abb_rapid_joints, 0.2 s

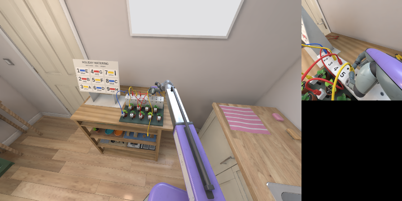R joints -22 90 280 46 -68 -3, 744 463 1058, -49 52 -70, 81 56 -15, 0, tips 18 38 103, 19 60 104, 7 32 69, -8 28 63, -17 31 55. Torso joints 700. Base. Head 18 43. Camera 36 198 1686, 70 23 -68, 31 -95 0
MoveAbsJ [-21.9,90.4,280.3,45.8,-68.3,-3.0], vmax, fine, tool0;
g_MoveTo 0.0;
Set_thumb [17.8,37.6,103.0];
Set_index [18.5,60.1,104.3];
Set_middle [6.7,32.0,69.0];
Set_ring [-7.9,28.4,63.1];
Set_little [-16.9,31.0,55.5];
Set_torso [700.2];
Set_base [0.0,0.0,0.0];
Set_head [18.3,42.6];

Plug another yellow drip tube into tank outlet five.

MoveAbsJ [-24.6,90.6,283.0,41.5,-64.3,0.7], vmax, fine, tool0;
Set_thumb [19.9,47.2,97.0];
Set_index [19.6,52.7,100.8];
Set_middle [6.6,32.0,68.9];
Set_ring [-8.6,28.5,62.8];
Set_little [-16.1,31.0,56.4];
Set_base [0.1,0.0,0.0];
